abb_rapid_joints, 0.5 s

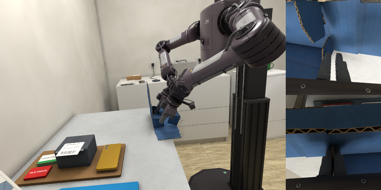R joints 72 38 -123 115 -27 -62 138, 411 -105 838, 58 3 -81, -6 100 0, 2. L joints 51 65 -95 124 -19 -34 106, 396 123 877, 44 -37 -82, 22 93 -30, 8. Torso joints 806. Base. Camera 462 923 1227, 2 -97 -26, -100 1 -10
T_ROB_R: MoveAbsJ [72.4,37.7,-123.3,115.3,-26.6,-61.6,137.9], vmax, fine, tool0;
T_ROB_R: g_MoveTo 2.2;
T_ROB_L: MoveAbsJ [50.6,65.4,-94.6,123.7,-19.3,-33.6,106.3], vmax, fine, tool0;
T_ROB_L: g_MoveTo 8.0;
Set_torso [805.9];
Set_base [0.0,0.0,0.0];

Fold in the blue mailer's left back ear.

T_ROB_R: MoveAbsJ [72.3,37.0,-124.5,114.1,-25.4,-60.4,137.3], vmax, fine, tool0;
T_ROB_R: g_MoveTo 0.0;
T_ROB_L: MoveAbsJ [51.7,58.0,-99.6,129.8,-14.1,-61.3,107.7], vmax, fine, tool0;
T_ROB_L: g_MoveTo 19.1;
Set_torso [803.4];
Set_base [0.1,0.0,0.0];
